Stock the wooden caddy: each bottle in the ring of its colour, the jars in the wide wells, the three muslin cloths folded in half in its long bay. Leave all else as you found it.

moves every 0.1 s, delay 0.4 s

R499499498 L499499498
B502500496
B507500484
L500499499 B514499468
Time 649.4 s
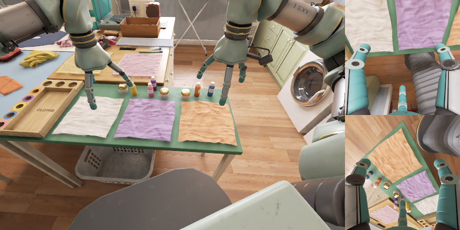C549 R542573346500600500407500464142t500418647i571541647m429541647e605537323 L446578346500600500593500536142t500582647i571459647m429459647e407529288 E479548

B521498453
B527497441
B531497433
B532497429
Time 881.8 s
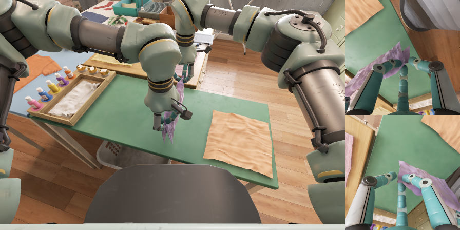C552 R513595370500600500471500404012t500476647i508503646m491503646e565536322 L496595316501600500471500404011t500524646i509495647m493499645e427525317 E500552

hold
hold
hold
hold
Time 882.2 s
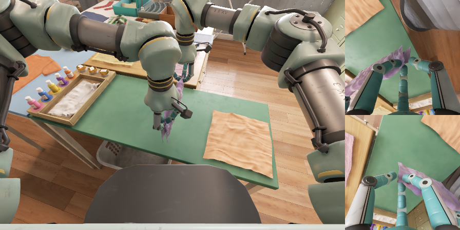C552 R513594370500600500471500404012t500476647i508503646m491503646e565535322 L496594317501600500471500404011t500524646i509495647m493499645e427525316 E500552

hold
hold
hold
hold
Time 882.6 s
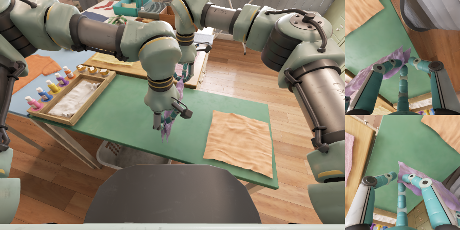C552 R512594370500600500471500404012t500476647i508503646m491503646e565535322 L496594317501600500471500404011t500524646i509495647m493499645e427525316 E500552

hold
hold
hold
hold
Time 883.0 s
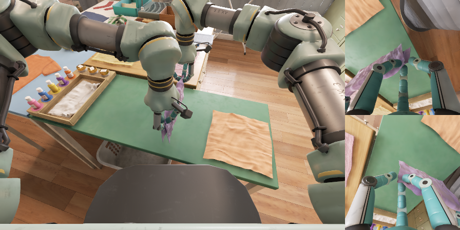C552 R512594370500600500471500404012t500476647i508503646m491503646e565535322 L496594317501600500471500404011t500524646i509495647m493499645e427525316 E500552

hold
hold
hold
hold
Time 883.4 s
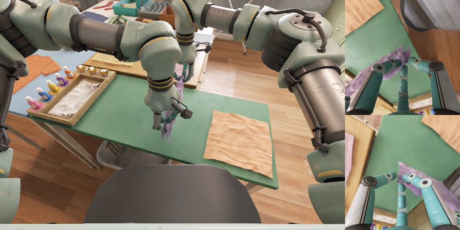C552 R512594370500600500471500404012t500476647i508503646m491503646e565535322 L496594317501600500471500404011t500524646i509495647m493499645e427525316 E500552

hold
R501498499 L501495499
R501497500 L501490500
R501496501 L501484502
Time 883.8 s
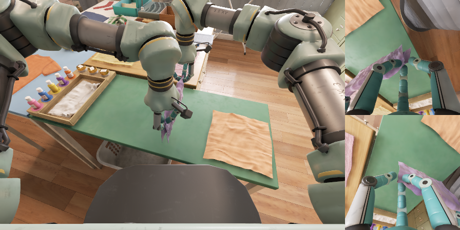C552 R512594370500600500471500404012t500476647i508503646m491503646e565535322 L496594317501600500471500404011t500524646i509495647m493499645e427525316 E500552

R501495501 L501481503
R501496501 L501481503
R501496501 L501484502
hold
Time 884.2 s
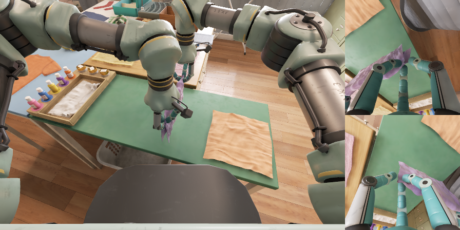C552 R513594370500600500471500404012t500476647i508503646m491503646e565535322 L496593317501600500471500404011t500524646i509495647m493499645e427524316 E500552

hold
hold
hold
hold
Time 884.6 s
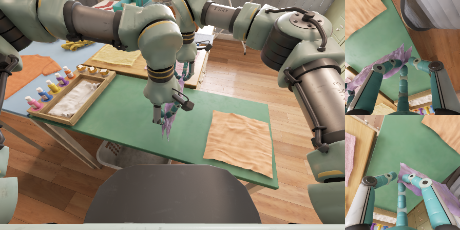C552 R513593371500600500471500404012t500476647i508503646m491503646e564535322 L496588318501600500471500404011t500524646i509495647m493499645e427521315 E500552

B501503500
B503509500
B505516500
B507524500
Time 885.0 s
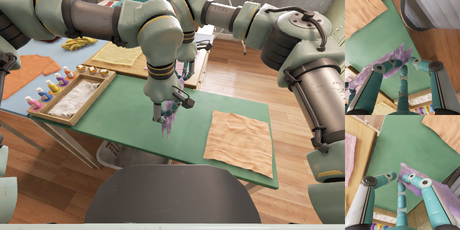C552 R513593371500600500471500404012t500476647i508503646m491503646e564535322 L497587318501600500471500404011t500524646i509495647m493499645e427520315 E500552

B509531500
B511538500
B512544500
B514549499
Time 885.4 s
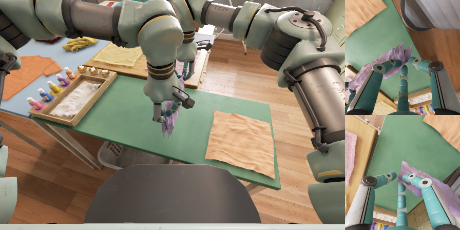C552 R512593371500600500471500404012t500476647i508503646m491503646e562535322 L496587318500600500471500404011t500524646i509495647m493499645e425520315 E500552

B516554499
B518559499
B518563500
B519566500
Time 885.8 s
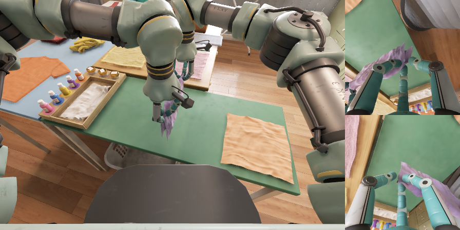C552 R512593371500600500471500404012t500476647i508503646m491503646e563535322 L496587318500600500471500404011t500524646i509495647m493499645e426520315 E500552

B520568500
B521570499
B520570499
B520570500
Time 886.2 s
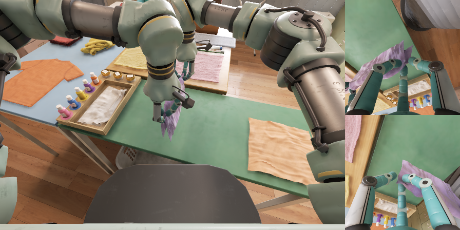C552 R513593371500600500471500404012t500476647i508503646m491503646e563535322 L496587318500600500471500404011t500524646i509495647m493499645e426520315 E500552

B520569500
B520567500
B519564499
B518561499
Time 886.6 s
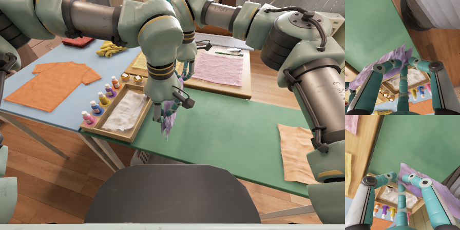C552 R513593371500600500471500404012t500476647i508503646m491503646e564535322 L497587318501600500471500404011t500524646i509495647m493499645e427520315 E500552

B517557499
B515552500
B513547500
B512541500
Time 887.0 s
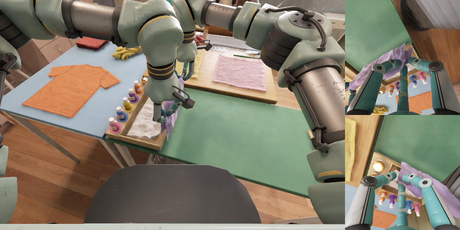C552 R513593371500600500471500404012t500476647i508503646m491503646e564534321 L497587318501600500471500404011t500524646i509495647m493499645e427520315 E500552

B510534500
B508527500
B506521500
B504513500
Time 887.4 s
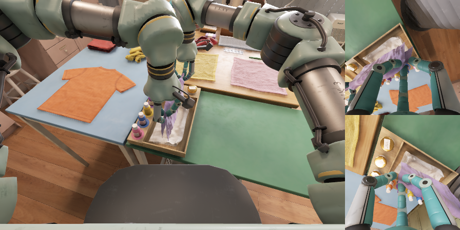C552 R513593371500600500471500404012t500476647i508503646m491503646e565534321 L497587318501600500471500404011t500524646i509495647m493499645e428520315 E500552

B502506500
hold
hold
hold
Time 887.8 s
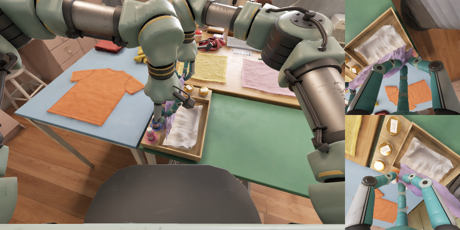C552 R513593371500600500471500404012t500476647i508503646m491503646e565534321 L497587318501600500471500404011t500524646i509495647m493499645e428520315 E500552

hold
hold
hold
R501500499501500502500 L500501500501500502500
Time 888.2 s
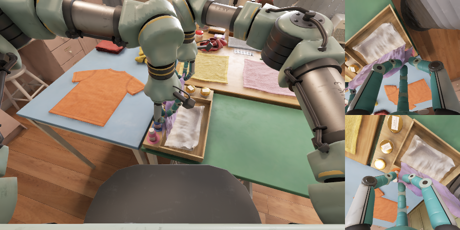C552 R513593371500600500471500404012t500476647i508503646m491503646e564534322 L497587318501600500471500404011t500524646i509495647m493499645e427520315 E500552

R502503500502500504500 L501503500501500504500
R502507501504500507500 L501507502502500508500
R502510503505500510500 L501511504503500511500
R502512504506500512500m505499498 L501513505504499513500
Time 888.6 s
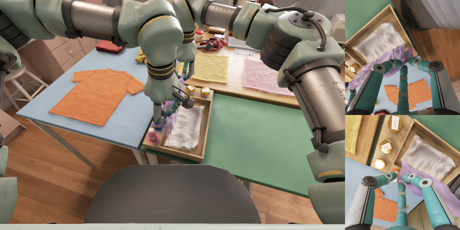C552 R513593371500600500471500404012t500476647i508503646m491503646e564535322 L497587318501600500471500404011t500524646i509495647m493499645e427520315 E500552

R502513504506500513500 L501514505504499513500
R499513504506500513500 L498513505505500513500
R495511503505500513500 L494512505504500513500
R491509503505500512500 L490510504504500513500
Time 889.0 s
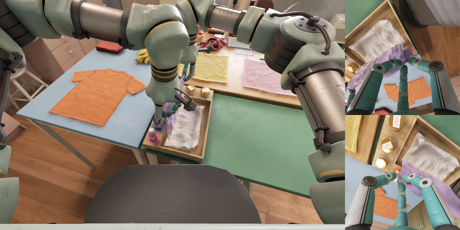C552 R513595372494600503471501404012t500476647i508503646m491503646e568537322 L496589319494600502471500404011t500524646i509495647m493499645e431519316 E500552

R489508503504500511500 L488509503504500512500
R490506502503500509500 L490506502503500509500
R493503501502500507500 L492504502502500506500
R496501500 L495501501501500504500
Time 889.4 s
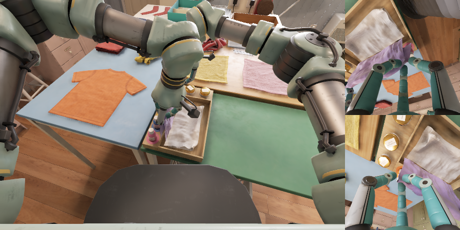C552 R512599374480598509471503404011t500476647i508503646m491503646e576545321 L495594321480598506471500404011t500524646i509495647m493499645e440517316 E500552

L497500500501500502500
hold
hold
hold
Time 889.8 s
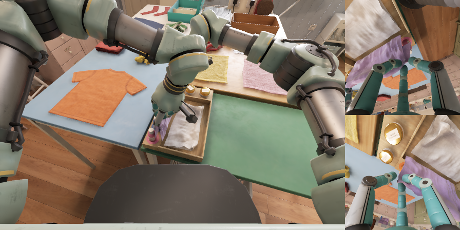C552 R509602375470595513470503405011t500476647i508503646m491503646e579550320 L492596323469595509471500404011t500524646i509495647m493499645e445516316 E500552

hold
hold
hold
hold
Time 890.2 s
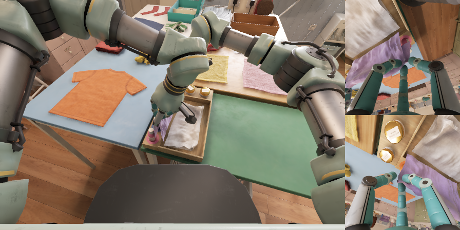C552 R509602375468594513470503405011t500476647i508503646m491503646e580551320 L491597323467594510471500404011t500524646i509495647m493499645e445515316 E500552

hold
hold
hold
hold
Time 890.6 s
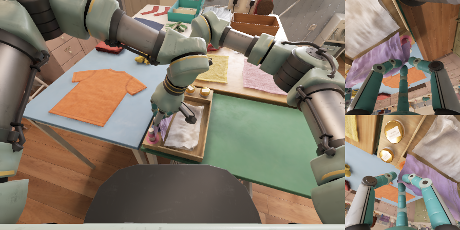C552 R509602375468594513470503405011t500476647i508503646m491503646e580551320 L491597323467594510471500404011t500524646i509495647m493499645e446515316 E500552

R500500499 L500501498
R500502498 L501503498
R502504498 L502507498
R503506497 L504509497
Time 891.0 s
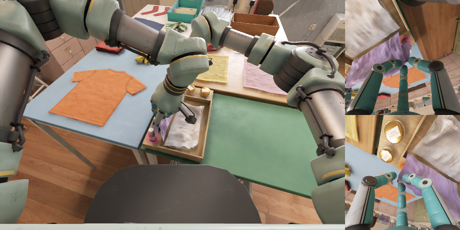C552 R509602375468594513470503405011t500476647i508503646m491503646e580551320 L491597323467594510471500404011t500524646i509495647m493499645e445515316 E500552

R505506497 L506511497
R505506497 L508511496
R506506497 L509511496
R507506497 L510510496
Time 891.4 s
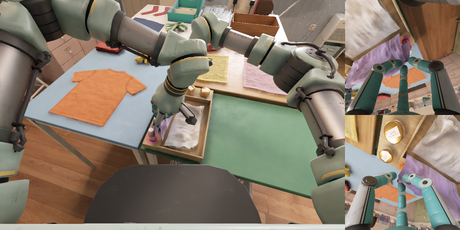C552 R509603375468594513470503405011t500476647i508503646m491503646e580552320 L492598323467594510471500404011t500524646i509495647m493499645e446516316 E500552

R507506496 L509510497
R507506496 L508511497
R506506496 L506512498
R506507497 L503513499
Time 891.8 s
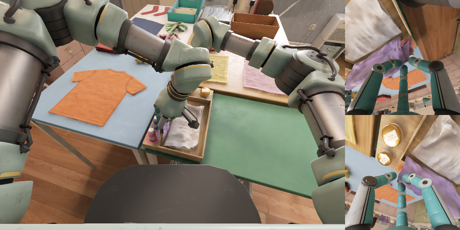C552 R510605375468594513470503405011t500476647i508503646m491503646e582553320 L494602322467594510471500404011t500524646i509495647m493499645e449519318 E500552

R505506497 L502512499
R505505497 L500511499
R504504498 L500509499
L500506499
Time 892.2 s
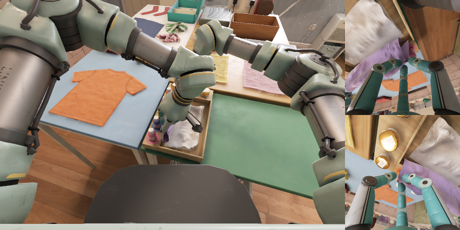C552 R513608374468594513470503405011t500476647i508503646m491503646e584555319 L497605321467594510471500404011t500524646i509495647m493499645e452522318 E500552

R501501498
hold
hold
hold
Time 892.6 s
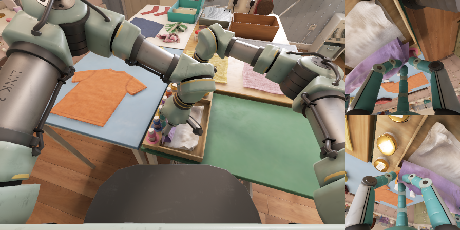C552 R515610374468594513470503405011t500476647i508503646m491503646e586556318 L497609321467594510471500404011t500524646i509495647m493499645e453525319 E500552

hold
hold
L498499499
R498498499
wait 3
